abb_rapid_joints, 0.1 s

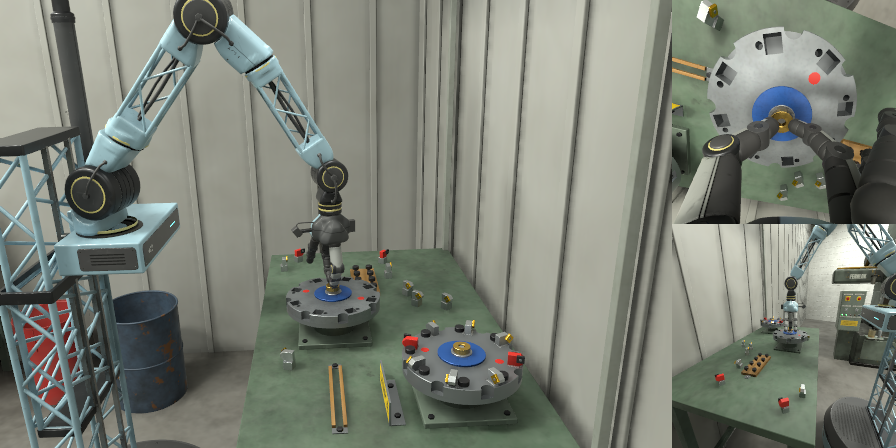R joints 12 33 14 119 -16 31 -91, 622 -2 1007, -1 -1 -100, -26 96 -1, 12, tips 0 -19 176, 30 121 160, 0 16 179, -30 121 160. Torso joints 625. Base. Camera 630 -1371 1595, 0 95 -31, 100 -1 -3
MoveAbsJ [11.5,32.9,13.9,118.6,-15.6,30.6,-91.4], vmax, fine, tool0;
g_MoveTo 11.5;
Set_thumb [0.0,-18.9,176.0];
Set_index [30.3,120.7,160.2];
Set_middle [0.0,16.0,179.4];
Set_ring [-30.3,120.9,160.1];
Set_torso [625.4];
Set_base [0.0,0.0,0.0];

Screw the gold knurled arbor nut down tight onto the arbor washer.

MoveAbsJ [4.8,32.6,5.7,118.3,-7.6,29.6,-70.6], vmax, fine, tool0;
g_MoveTo 0.0;
Set_thumb [0.0,3.7,166.1];
Set_index [30.3,112.8,166.2];
Set_middle [0.0,-20.4,160.4];
Set_ring [-30.3,112.9,166.1];
Set_torso [623.7];
Set_base [-0.1,0.0,0.0];
